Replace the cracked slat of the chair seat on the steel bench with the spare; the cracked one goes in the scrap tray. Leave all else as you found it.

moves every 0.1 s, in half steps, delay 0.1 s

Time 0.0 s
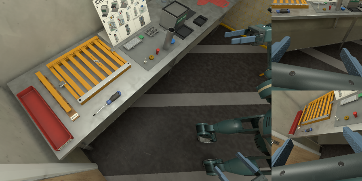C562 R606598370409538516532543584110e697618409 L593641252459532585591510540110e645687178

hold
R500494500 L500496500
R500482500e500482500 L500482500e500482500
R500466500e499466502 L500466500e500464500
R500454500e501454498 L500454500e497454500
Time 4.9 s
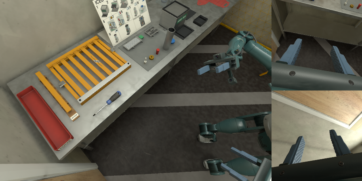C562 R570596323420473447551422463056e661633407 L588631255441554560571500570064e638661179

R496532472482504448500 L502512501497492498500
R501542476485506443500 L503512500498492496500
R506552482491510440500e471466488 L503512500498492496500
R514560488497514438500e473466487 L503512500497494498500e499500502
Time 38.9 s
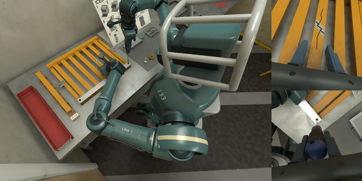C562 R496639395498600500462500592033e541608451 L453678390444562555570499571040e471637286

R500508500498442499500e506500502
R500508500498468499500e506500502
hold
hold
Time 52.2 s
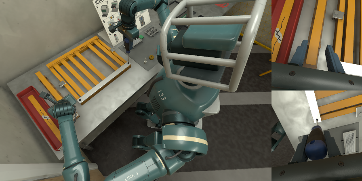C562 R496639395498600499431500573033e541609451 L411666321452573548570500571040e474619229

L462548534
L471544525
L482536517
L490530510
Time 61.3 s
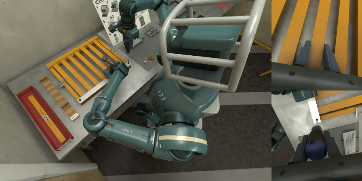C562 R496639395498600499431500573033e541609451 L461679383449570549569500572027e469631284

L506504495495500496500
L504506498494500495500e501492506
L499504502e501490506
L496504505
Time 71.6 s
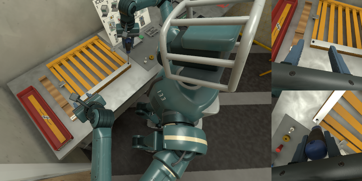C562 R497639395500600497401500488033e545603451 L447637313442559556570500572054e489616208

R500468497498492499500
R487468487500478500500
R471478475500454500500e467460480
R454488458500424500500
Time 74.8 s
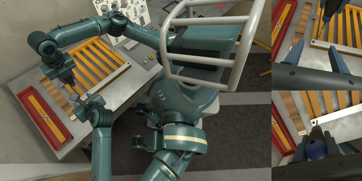C562 R432632334498600503576500565033e484596384 L447637313442559556570501572054e489616208

R491518468500498500500
R497520490
R500516503
R499510502
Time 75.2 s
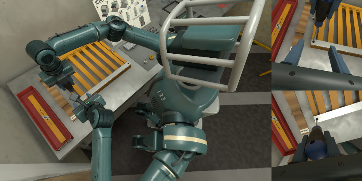C562 R430636328498600503576500565033e483598379 L447637313442559556570501572054e489616208

hold
hold
hold
R503500500
R503504500
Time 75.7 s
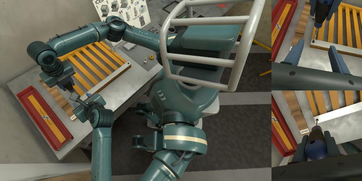C562 R430637328498600503576500565033e483599379 L447637313442559556570501572054e489616208

R501508498
R500512500500504500500
R500512500500522500500
R500510500500544500500
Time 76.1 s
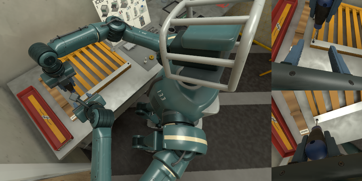C562 R431639328498600503576500565033e482600380 L447637313442559556570500572054e489616208

R500510500501572498500e502496494
R499510502501592498500e504496495
R500508500500600500500e501496496
R502508501501602498500e501498496
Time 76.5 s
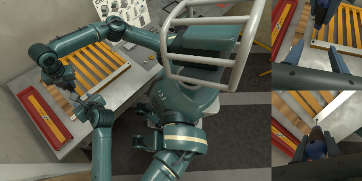C562 R431639328499600503598500520033e483599379 L447637313442559556570501572054e489616208

R500508500501604498500e502498494
R500508500501604498500e500498493
R500508500501604498500e502498497
R502510501500604500500e500498503
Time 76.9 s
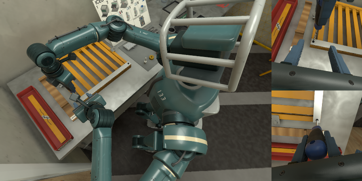C562 R431639328501600503584500446033e483598378 L447637313442559556570501572054e489616208

R502510501500604500500e499498504
R500510500501602498500e500498500
R500510500500602497500e500498503
R500510500500604497500e502496504
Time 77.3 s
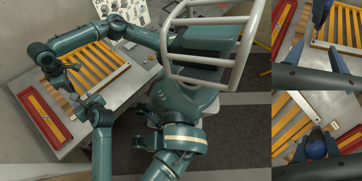C562 R431639328502600501522500403033e484596378 L447637313442559556570501572054e489616208

R500510500501604498500
R500510500501604498500
R500510500500604500500
R500510500500604500500e504490508
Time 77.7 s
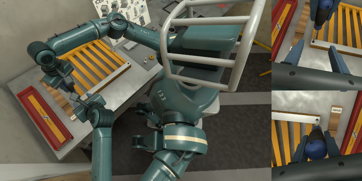C562 R431639328502600498448500415033e484595379 L447637313442559556570501572054e489616208

R500510500500604500500e506486505
R498510499501606498500e508490503
R498510499501606498500e504492501
R498510499500602500500e506488502
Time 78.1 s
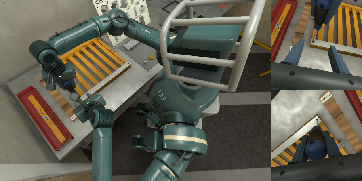C562 R431639328500600497403499476033e485592380 L447637313442559556570501572054e489616208

R500510500500584500500e506490502
R499510502500560500500e503494500
R499510502498534499500e499498502
hold
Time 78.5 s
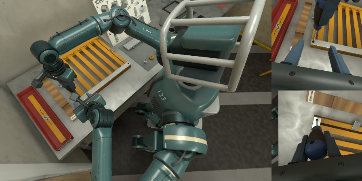C562 R431639328498600497406499535033e487590380 L447637313442559556570501572054e489616208

R498510499
R498510499501502498500
hold
hold
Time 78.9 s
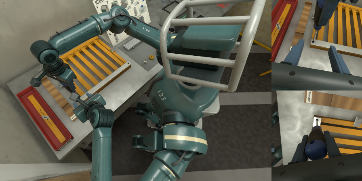C562 R431639328498600497408500540033e487589380 L447637313442559556570501572054e489616208

R500504500500492500500
R500498500500484500500
R500488500500488500500
R500478500500492500500
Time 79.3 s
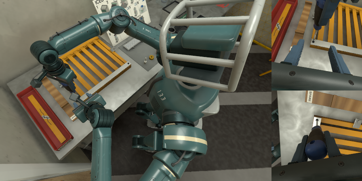C562 R431639328499600497406500534033e487590380 L447637313442559556570500572054e489616208

R500476500500480500500
R500480500500460500500
R502482501498436499500
R503482500498418499500e499502494
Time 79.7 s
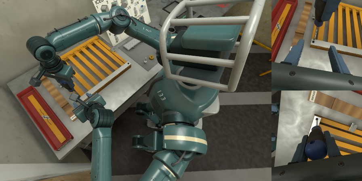C562 R431635328499600497402500518033e487589379 L447637313442559556570500572054e489616208

R506490502500410500500e500500497
R509496502500408500500e499504504
R511500506500408500500e497506510
R514500505500408500500e497506513
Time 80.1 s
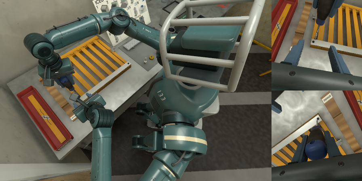C562 R432632329501600497411500454033e486590379 L447637313442559556570500572054e489616208

R515500507500408500500e497504513
R514500505498412499500
R511500506500428500500
R509500502500448500500
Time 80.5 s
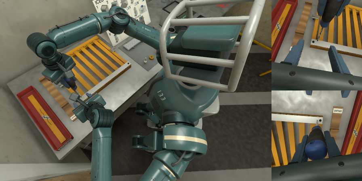C562 R435632330503600498461500408033e486591382 L447637313442559556570501572054e489616208

R504500501501472498500
hold
R500500500500500500500
hold
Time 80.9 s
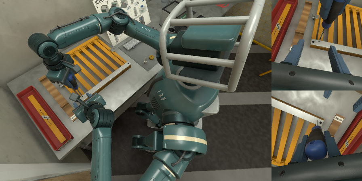C562 R436632330503600500485500401033e486592383 L447637313442559556570500572054e489616208

hold
R478506493
R461514488
R471522488
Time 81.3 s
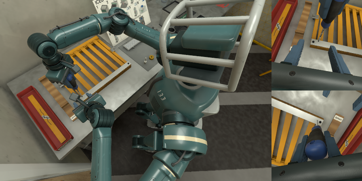C562 R434633330503600499484500401033e485593381 L447637313442559556570501572054e489616208

R491520496
R500514500
R502510501
hold
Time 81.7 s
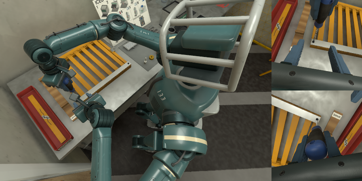C562 R430637328503600500484500401033e484596378 L447637313442559556570501572054e489616208

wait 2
R500500500
R500504500
R500510500
R500512500500504500500
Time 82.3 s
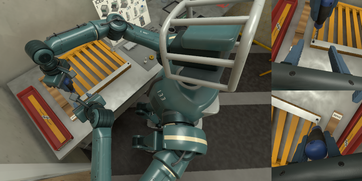C562 R431638328503600500484500401033e484596378 L447637313442559556570500572054e489616208

R500510500500518500500e502496504
R500510500500538500500
R498512499500562500500
R498510499500578500500
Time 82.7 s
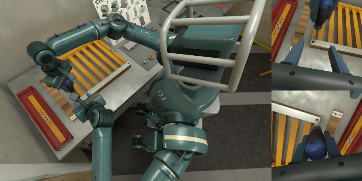C562 R431639328503600499475500403033e484596379 L447637313442559556570501572054e489616208

R498510499500586500500e504492505
R498510499500588500500e505490506
R498510499500574500500e504494505
R498510499500554500500
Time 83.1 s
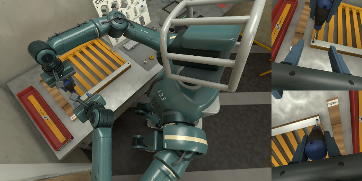C562 R431639328502600497421500438033e485594380 L447637313442559556570501572054e489616208

R498510499500530500500
hold
hold
R497504500500494500500 L496496505500506507500
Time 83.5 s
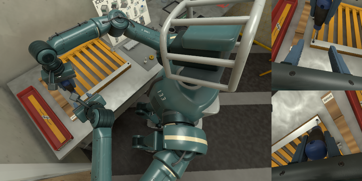C562 R431639328501600497409500458033e485593380 L447637313442559556570501572054e489616208

R497498500500486500500 L496490509499512514500
R500486500500488500500 L496486512498516519500
R500472500 L497484513499518522500
R500464500499500502500 L497486513499518522500
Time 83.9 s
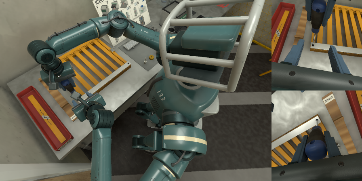C562 R430638328502600497412500452033e485593380 L446635314441554560575508566054e489617208

R504464501495500504500 L497486513497518520500
R511474506482504507500 L497486513499518522500
R519484512472508511500 L499484514499518522500e506498492
R523486515463510515500e526494611 L499486514499518522500
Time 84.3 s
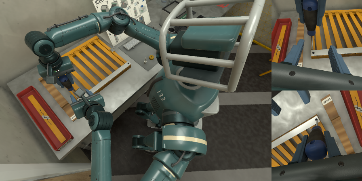C562 R432631329498600491412494453033e486591384 L446632317441545568580522555054e490618207

R526484515461510515500e534502614 L497484513499518522500
R529484515461510515500e537514609 L497486513499518522500
R527486513461510515500e540520599 L497486513497516520500
R523488513467508513500 L499488512498514519500
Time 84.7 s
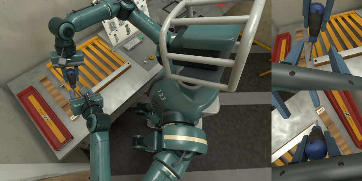C562 R437628332485592464411472465033e493591408 L445629320444536575582536543054e491618206

R517488511476504509500 L500490510499512514500
R509494504486502505500 L499496504500508507500
hold
hold
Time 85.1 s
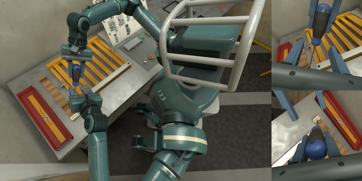C562 R441626334476582448412459476033e499595421 L445627322448532579581546536054e491618206

hold
hold
hold
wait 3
L492504514
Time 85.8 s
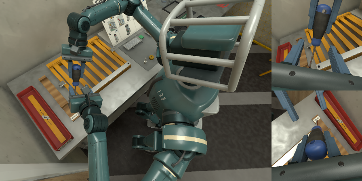C562 R441626334476582448412459476033e499595421 L445627322448532579582546536054e491618206

L484510528
L478514536
L478514536
R500500500 L480514533498498499500
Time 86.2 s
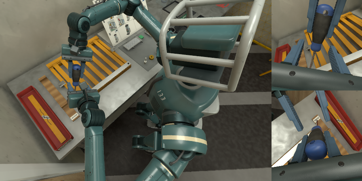C562 R441626334476582448412459476033e499595421 L441629328448532579582546535054e486619211

L484510528
L489506517
hold
hold
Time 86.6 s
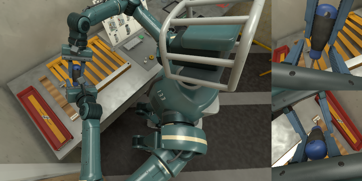C562 R441626334476582448412459476033e499595421 L438631333447533578582545536054e481621217

L501500498500500500460
L500500500500500500460
L500500500500500500460
L500500500500500500460
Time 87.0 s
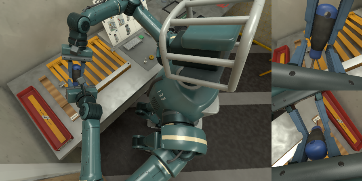C562 R441626334476582448412459476033e499595421 L438631333447533579582545536037e481621217

hold
hold
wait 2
R500500500500500500521
hold
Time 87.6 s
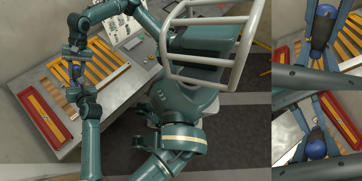C562 R441626334476582448412459476033e499595421 L438631333447533579582545536026e481621217

hold
hold
hold
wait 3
R502488507
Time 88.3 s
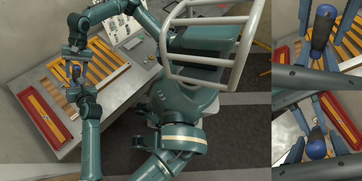C562 R441626334476582448412459476054e499595421 L438631333447533578582545536026e481621217

R508470519
R514454531
R518444539
R524448548 L506506499494504501500e502484501
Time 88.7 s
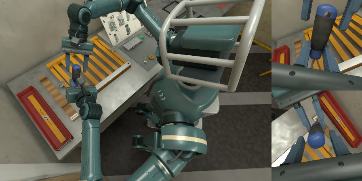C562 R443619339476582448412459476054e501594423 L438631333447533579582545536026e481621217

R528460559 L516518499484510498500
R530478566 L529532502471520495500
R532490570 L542548502458528493500
R534496571 L550558500449532491500
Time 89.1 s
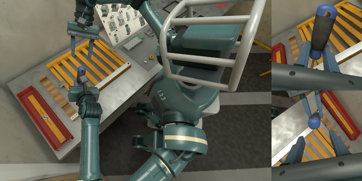C562 R449611352476582448412459476054e509593430 L443636333457546577586548519026e482615217

R535496572e551516542 L555562497443536489500
R530498566e548516536 L556562495443538489500
R524500554e537514528 L556562492443538489500
R515500534 L554560491443538489500
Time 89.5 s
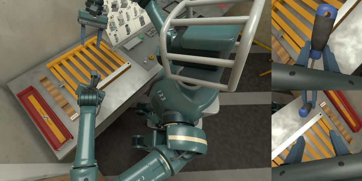C562 R456611367476582448412459476054e519597440 L455650333480578559588540476026e479606225

R507500513 L553558490443538489500
L548556489444536490500
L546554490448534493500
L539556492458528493500
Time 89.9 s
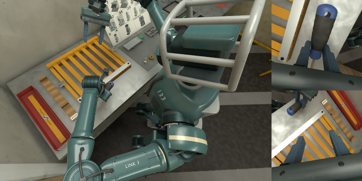C562 R458611370476582448412459476054e522599442 L466663331500597524579515440026e472602241

L525562497474518495500
L516566499487508497500
L506564502494502501500
L503554502e495518514
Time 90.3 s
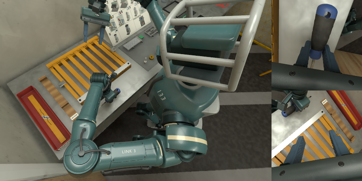C562 R458611370476582448412459476054e522598442 L471677330505600505571500430026e469605254

L502536501
L502518501502500501528
R500498500
L500502500
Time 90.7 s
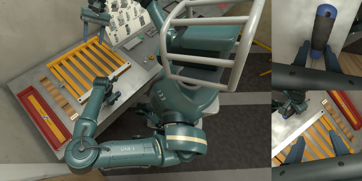C562 R458611370476582448412459476054e522599442 L472684331504600505571501430032e468608256

hold
hold
hold
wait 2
L498478499
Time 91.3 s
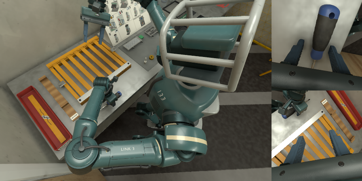C562 R458610370476582448412459476054e522599442 L472684331504600505571501430054e468608256

L498456499501500498500
L500438500504500495500
L503432502507500490500
L507432508514500485500
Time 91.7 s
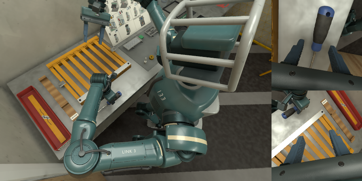C562 R458610370476582448412459476054e522599442 L472674331506600507571501430054e469605254

L510438510519500482500
L511452508516500482500
L510466507513500487500
L504482505
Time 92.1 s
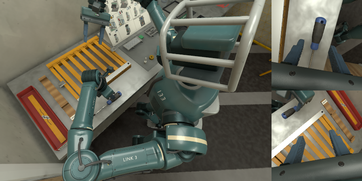C562 R458610370476582448412459476054e522599442 L474661332518596519571501430054e470604248

hold
hold
L500500500
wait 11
L500500500501500498500
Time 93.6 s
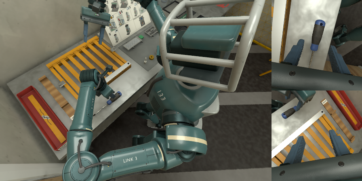C562 R458610370476582448412459476054e522599442 L474660333519596521571501430054e470605247

done
